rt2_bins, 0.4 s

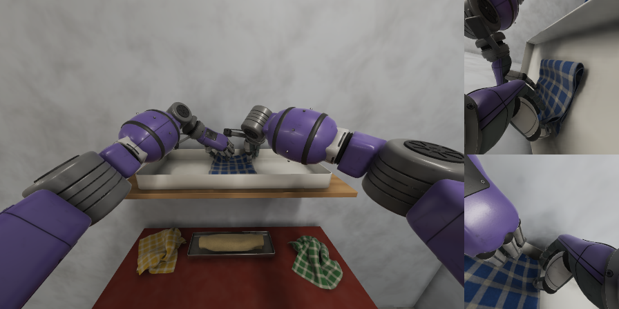R 682 -69 403, 29 0 -96, 95 -15 29, 24, tips 15 27 124, 21 67 125, 4 66 125, -13 65 122. L 682 43 402, 60 -12 -79, 21 98 0, 32, tips 15 -23 124, 21 -71 125, 4 -70 125, -13 -69 121. Base. Head 0 20. Camera 115 0 621, 94 0 -34, 0 -100 0

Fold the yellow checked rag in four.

0 128 128 129 128 128 128 195 128 128 128 128 127 128 128 128 128 128 128 128 128 130 128 128 128 128 173 128 127 128 128 128 128 128 128 128 128 128 128 128 128 128 128 128
